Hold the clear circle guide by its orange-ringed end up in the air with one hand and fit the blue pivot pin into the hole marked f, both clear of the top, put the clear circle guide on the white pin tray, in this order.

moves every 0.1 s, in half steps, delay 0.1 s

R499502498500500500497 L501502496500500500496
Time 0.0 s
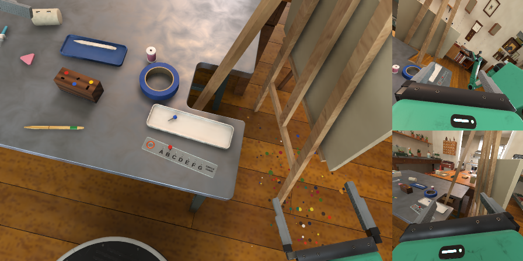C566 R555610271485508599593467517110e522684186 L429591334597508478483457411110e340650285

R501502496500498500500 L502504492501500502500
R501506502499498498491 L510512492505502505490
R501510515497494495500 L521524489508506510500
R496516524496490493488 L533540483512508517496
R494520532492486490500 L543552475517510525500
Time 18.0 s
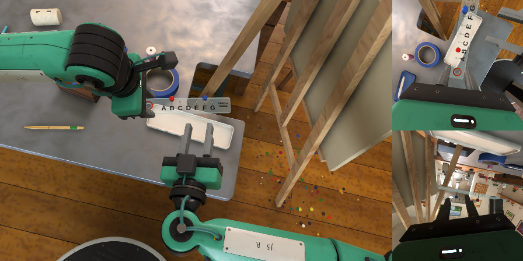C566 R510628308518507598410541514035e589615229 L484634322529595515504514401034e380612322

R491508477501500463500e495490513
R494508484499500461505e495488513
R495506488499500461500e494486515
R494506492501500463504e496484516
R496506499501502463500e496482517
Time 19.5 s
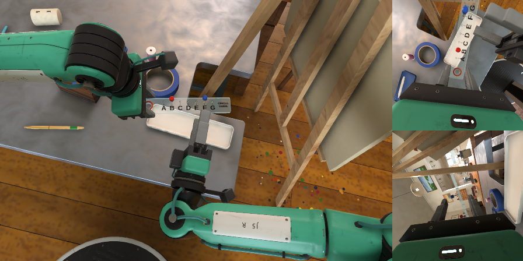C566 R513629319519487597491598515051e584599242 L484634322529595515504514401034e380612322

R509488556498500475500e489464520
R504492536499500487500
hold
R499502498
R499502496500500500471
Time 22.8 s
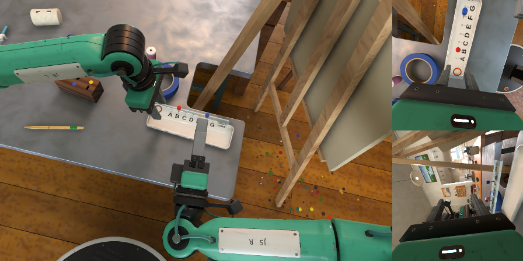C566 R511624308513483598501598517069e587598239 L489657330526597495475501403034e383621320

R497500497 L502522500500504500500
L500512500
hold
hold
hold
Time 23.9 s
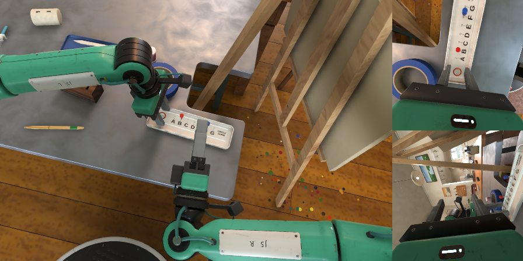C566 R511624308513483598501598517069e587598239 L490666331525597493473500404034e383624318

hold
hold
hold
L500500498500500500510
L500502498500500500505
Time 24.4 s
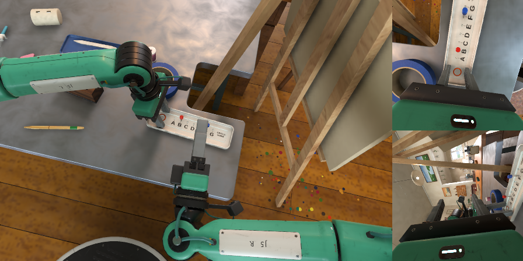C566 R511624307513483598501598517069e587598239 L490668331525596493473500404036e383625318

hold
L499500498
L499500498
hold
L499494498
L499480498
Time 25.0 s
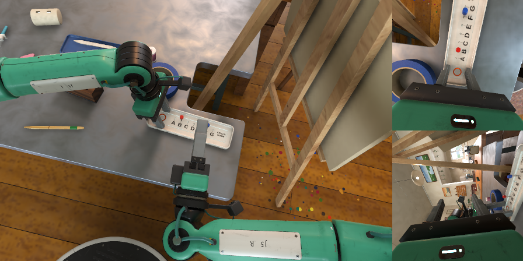C566 R511624308513483598501598517069e587598239 L490667331525596493473500404039e383624318

L496456499502500500504
L494430499
L490412500500500500514
L487408501
L487422501500500500505
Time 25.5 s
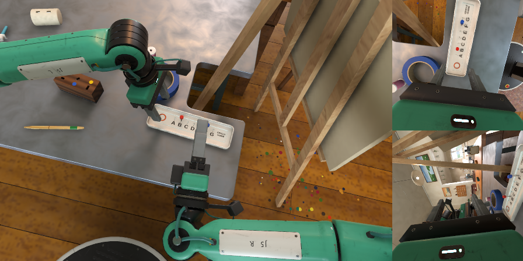C566 R511624307513483598501598518069e587598239 L488649332525597494473501404057e383616321

L490446500
L494470499
hold
hold
hold
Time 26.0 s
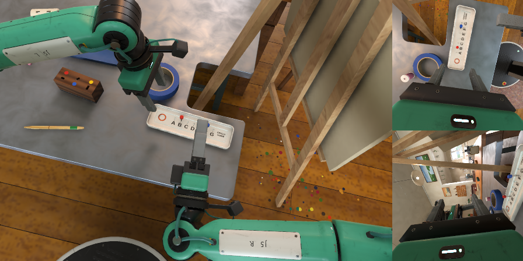C566 R511624308513483598501598517069e587598239 L487641332525597494473501404062e383612322

hold
hold
hold
hold
hold
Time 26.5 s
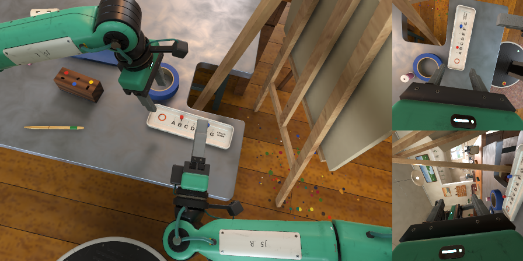C566 R511624307513483598501598517069e587598239 L487641332525597494473501404062e383612322

hold
hold
hold
hold
hold
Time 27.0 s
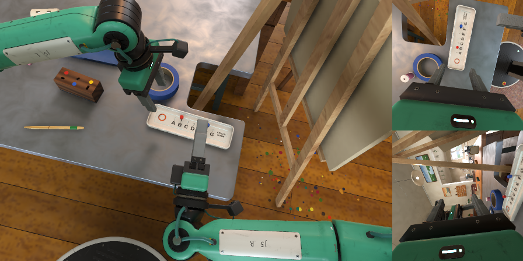C566 R511624307513483598501598517069e587598239 L487641332525597494473501404062e383612322

done
